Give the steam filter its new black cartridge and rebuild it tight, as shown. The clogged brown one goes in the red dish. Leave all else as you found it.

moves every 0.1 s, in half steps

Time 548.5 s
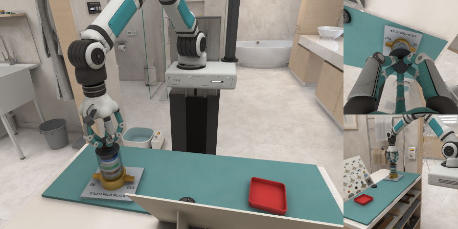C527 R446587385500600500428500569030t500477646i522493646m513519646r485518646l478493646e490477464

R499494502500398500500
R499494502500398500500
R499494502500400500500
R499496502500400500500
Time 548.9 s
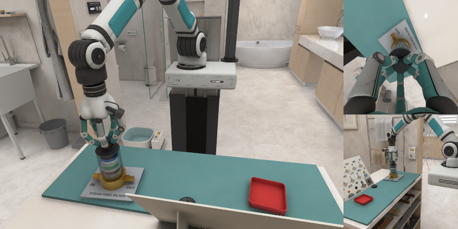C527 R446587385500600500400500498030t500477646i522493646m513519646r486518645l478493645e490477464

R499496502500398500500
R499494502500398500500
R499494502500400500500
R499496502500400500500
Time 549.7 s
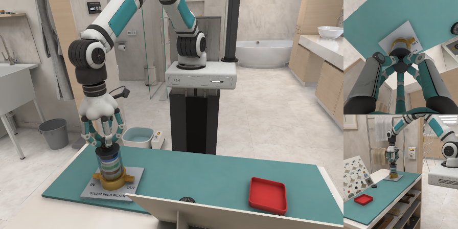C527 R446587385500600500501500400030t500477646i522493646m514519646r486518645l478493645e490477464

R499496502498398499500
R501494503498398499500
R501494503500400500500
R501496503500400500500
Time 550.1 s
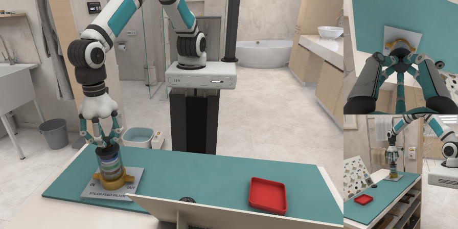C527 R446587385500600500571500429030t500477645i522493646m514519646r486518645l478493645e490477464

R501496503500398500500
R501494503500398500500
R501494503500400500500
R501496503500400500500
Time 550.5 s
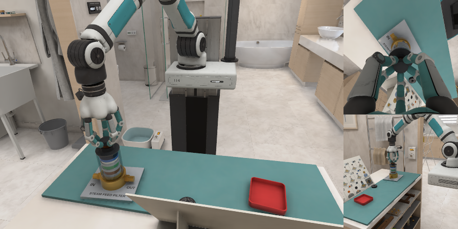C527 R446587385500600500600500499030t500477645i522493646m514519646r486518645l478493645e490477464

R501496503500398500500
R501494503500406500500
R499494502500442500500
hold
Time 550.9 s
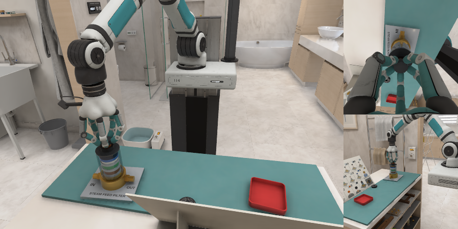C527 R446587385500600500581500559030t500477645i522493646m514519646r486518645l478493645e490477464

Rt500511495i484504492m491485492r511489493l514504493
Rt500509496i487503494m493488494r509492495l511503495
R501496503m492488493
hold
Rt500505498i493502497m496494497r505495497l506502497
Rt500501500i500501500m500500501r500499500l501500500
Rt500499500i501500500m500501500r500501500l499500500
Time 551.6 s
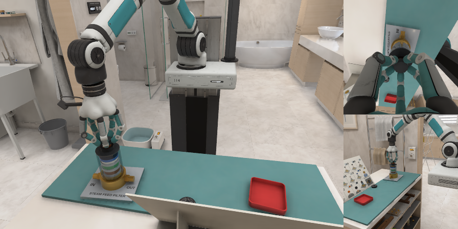C527 R446586385500600500580500560032t500476646i523492646m515520647r486519646l477493646e490477464

R499496502500502500500r500501500
Rt500499499i500500499m500500499r500501499l499500499
R501498503500502500500i501500499m501501499r499501499
R501498503500526500500t500496500i504498500m503503500r497503500l496498500
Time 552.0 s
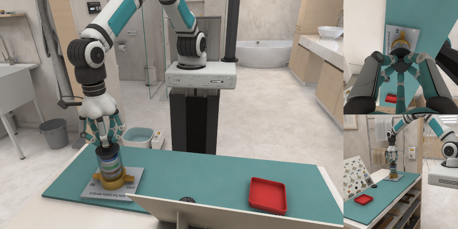C527 R446586385500600500581500559035t500475646i524492646m515521646r485521646l476492646e490477464

R501498503500568500500m503503500
R499498504500594500500i503499500m502503500r498502500
R499500504500602500500t500498500r499502500l498499500
R499500502500604500500i501500500
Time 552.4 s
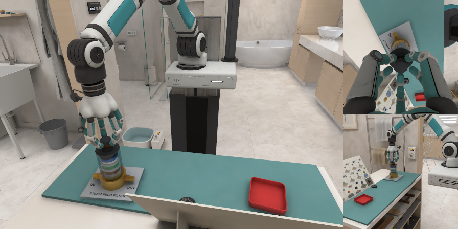C527 R445586385500600500600500499043t500471646i528491646m518524646r482524646l472491646e490477464

R501498503500602500500t500498500l498500500
R501498503500602500500i501500501r500501501l499500501
R501498503499604502500
R499498502499604502500i501500500
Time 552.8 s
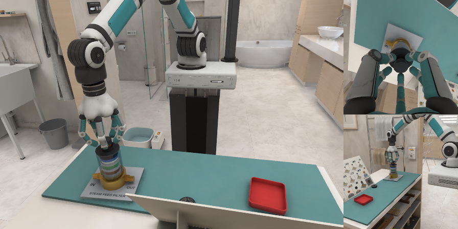C527 R446586385500600500569500428045t500469646i529491647m518525646r482525647l471490647e490476465

R499498502500602500500
R499498502500602500500
R499498502500602500500
R501498503498602499500
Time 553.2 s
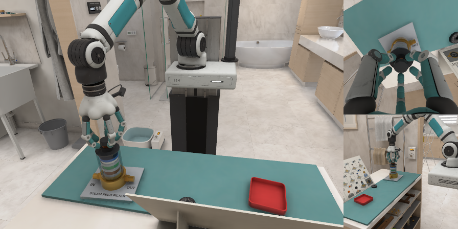C527 R446586385500600500497500400045t500469646i529491646m518525646r482525647l471490647e490477464

R501498503498604499500
R499498502500604500500
R499498502500602500500
R501498503500602500500
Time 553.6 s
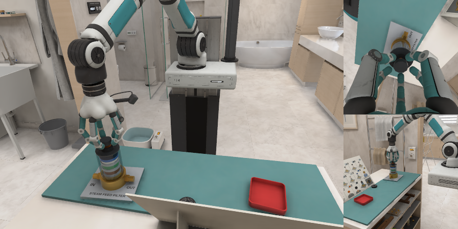C527 R446586385500600500426500432045t500469646i529491646m518525646r482525647l471490647e490477464

R501498503500604500500
R499498502500602500500
R499498502500602500500
R499498502500604500500
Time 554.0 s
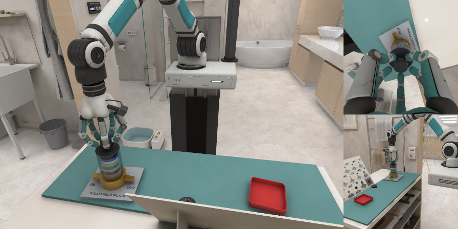C527 R446586385500600501400500505045t500469646i529491646m518525646r482525647l471490647e490477464

R501498503500604500500
R501498503500602500500
R499498502499602502500
R499498502499602502500
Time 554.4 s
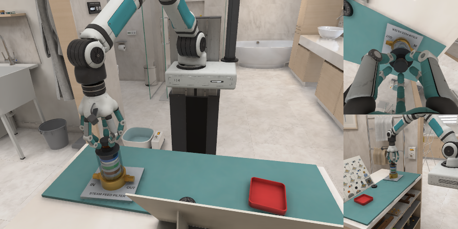C527 R446586385500600501434500575045t500469646i529491646m518525646r482525647l471490647e490477464

R501498503500602500500
R501498503500604500500
R499498502500590500500
R499498502500550500500
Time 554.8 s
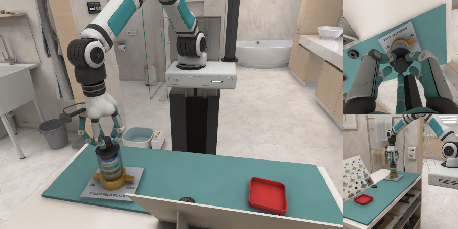C527 R446586385500600501503499600045t500469646i529491646m518525646r482525647l471490647e490477464

hold
hold
Rr501499500l501500500
Rt500503501i496501501m498497501r503496500l504502500
R501498503499498502500t500506501i493502501m496494501r503495500l505502500
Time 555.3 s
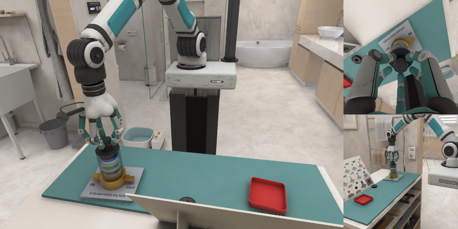C527 R446586385500600501510499600044t500470646i529491647m518524647r483524647l472491647e490477464

Rt500507500i495501500m497496500r503495500l505502500
R501498503498496499500t500506500i494502500m496495500r503495500l506502500
R499498502498490499500t500502499i496501498m497497498r502497499l503501499
R499498502500454500500t500506497i489503495m493491495r506492495l509503495
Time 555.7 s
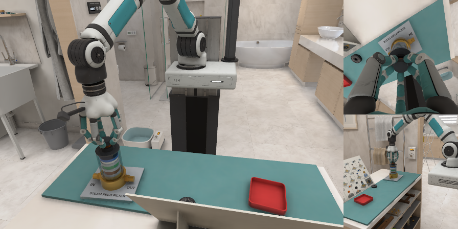C527 R446586385500600500505500600033t500475647i524492647m514520647r485520648l477493647e490476465

R499498502500416500500t500511494i484505491m490486491r510487491l515505491
R499498502500400500500t500514493i481506489m489483489r513484489l519507489
R499496502500398500500t500514493i480506489m489482489r513484489l519507489
R501496503500398500500
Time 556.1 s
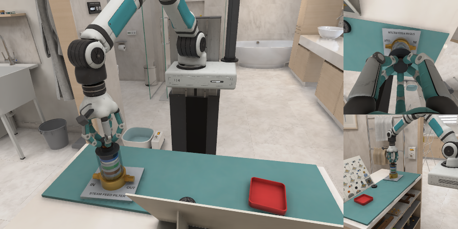C527 R446587385500600500439500579030t500477646i522493646m513519646r486518646l478493646e490477464

R501496503500396500500r513484489
R501496503500396500500
R499496502500398500500
R499496502500398500500
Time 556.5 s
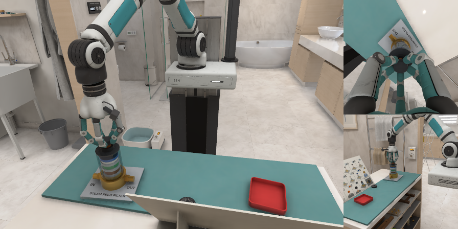C527 R446587385500600500401500512030t500477646i522493646m513519646r486518646l478493646e490477464

R499496502500396500500
R499496502500396500500
R499496502500396500500
R499496502500398500500
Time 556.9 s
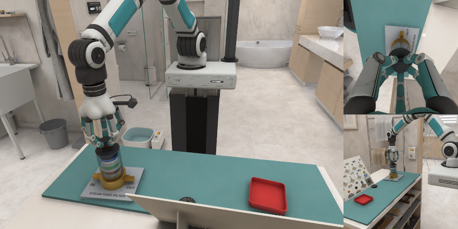C527 R446587385500600500422500437030t500477646i522493646m513519646r486518646l478493646e490477464

R499496502500398500500
R499496502500396500500
R499496502500396500500
R499496502500398500500
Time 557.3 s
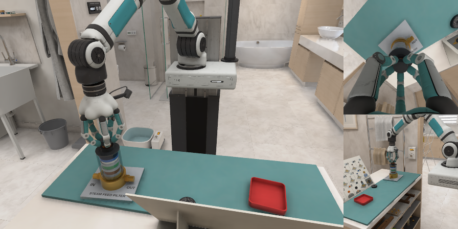C527 R446586385500600500490500400030t500477646i522493646m513518646r486518646l478493646e490477464

R499496502500398500500
R499496502500396500500
R499496502500396500500
R499496502500396500500
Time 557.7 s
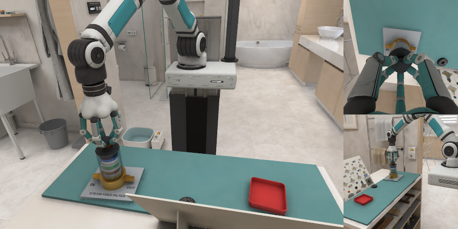C527 R446586385500600500564500423030t500477646i522493646m514518646r486518646l478493646e490477464

R499496502500398500500
R499496502500398500500
R499496502500396500500
R499496502498396499500
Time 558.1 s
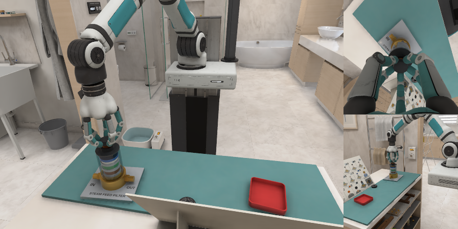C527 R446586385500600500600500492030t500477646i522493646m514519646r486518646l478493646e490477464

R499496502498398499500
R499496502500398500500
R499496502500428500500
R501496503500472500500
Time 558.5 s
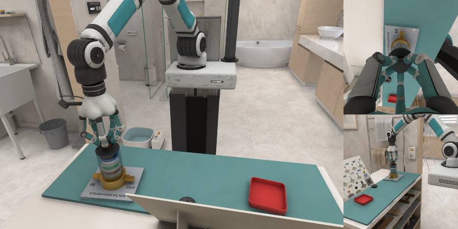C527 R446586385500600500581499558030t500477646i522493646m514519646r486519646l478493646e490477464

Ri481505490r514484489
hold
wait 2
R499494502
hold
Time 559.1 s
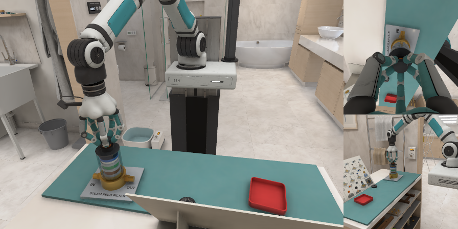C527 R446586385500600500580500560030t500477646i522492646m514518646r486519646l478493646e490477464

hold
R501494503t500509496i487504494m492489494r509489493l512505494
Rt500502499i497501499m498497499r502497499l503501499
Rt500499500i501500500m500501500r500501500l499500500
R501496503500502500500r500501500
Rt500500499i500500499m500500499r500501499l500500499
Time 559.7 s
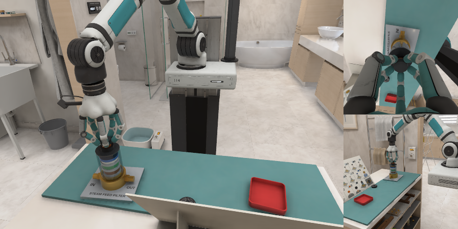C527 R446586385500600500581500559034t500475646i524492647m515520647r485520647l476492646e490476465

R499498502500510500500t500500499i500500499m501500499l500500499
R499498502500546500500t500497499i503499499m502503499r498503499l497499499
R501498503500584500500t500494500i506498500m504505500r496504500l494498500
R501498503500600500500t500495501l495498501
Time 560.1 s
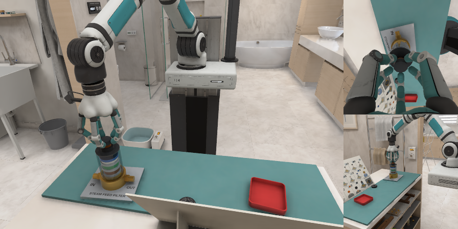C527 R446586385500600500598500518042t500471646i528491646m517523646r483523646l472491646e490476464

R499498502500602500500i503499501m502503501
R499498502499602502500
R501498503500602500500
R501498503500604500500
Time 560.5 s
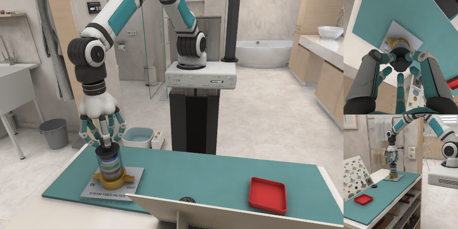C527 R446586385500600500582500443046t500469647i529490647m519525647r482525646l471490646e490476465

R499498504500604500500
R499498502500602500500
R499498502500602500500
R501500503500602500500
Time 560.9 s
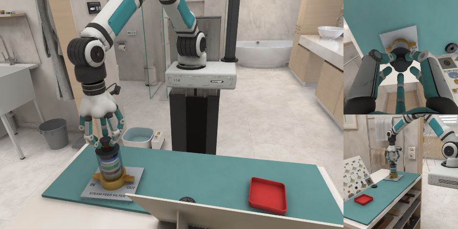C527 R446586385500600500517500401046t500469647i529490647m519525647r482525646l471490646e490476465

R501498503500604500500
R501498503500604500500
R499498502500602500500
R499498502500602500500
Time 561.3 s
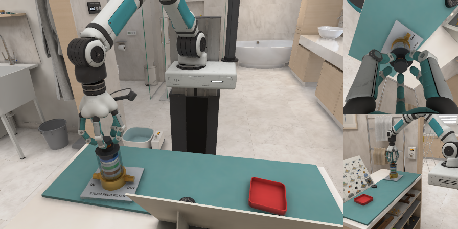C527 R446586385500600500441500419046t500469647i529490647m519525647r482525646l471490646e490476465

R499498502500604500500
R501498503499604502500
R501498503499602502500
R499498502498602499500
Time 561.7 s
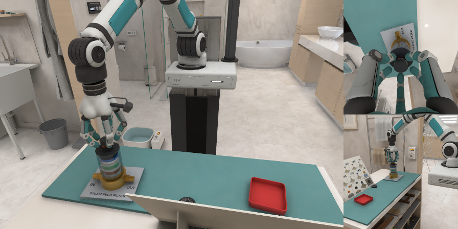C527 R446586385500600500401500485046t500469647i529490647m519525647r482525646l471490646e490476465

R499498502498602499500
R499498502500602500500
R501498503500604500500
R501498503500604500500
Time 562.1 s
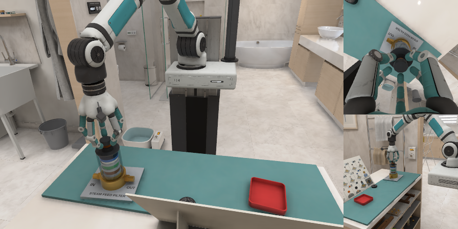C527 R446586385500600500421500561046t500469647i529490647m519525647r482525646l471490646e490476465

R501498503500602500500
R499498502500600500500
R499498502500568500500
hold
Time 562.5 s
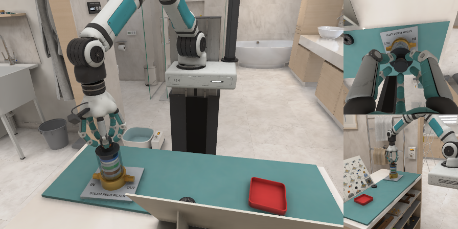C527 R446586385500600500468500595046t500469647i529490647m519525647r482525646l471490646e490477464

hold
R501498503500500500500
hold
Rt500501500i499501500m499499500r501500500l501500500
Rt500505500i495502500m497496500r503497500l504501500
R499498502499498502500m497495500r505494500l507502500
Rt500505500i495502500m496495500r503496500l504502500
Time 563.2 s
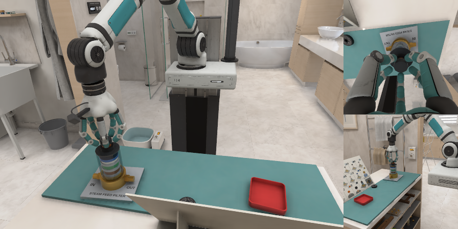C527 R446586385500600500468500595039t500473647i526491647m517523647r484522646l474491647e490476464

R499498502500498500500t500505500i494502500m496495500r503496500l505502500
Rt500505500r503496500l504502500
R501498503500494500500t500504498i493502496m496494496r504494497l507502497
R501500504500462500500t500509495i486505492m491488492r509488492l514504492
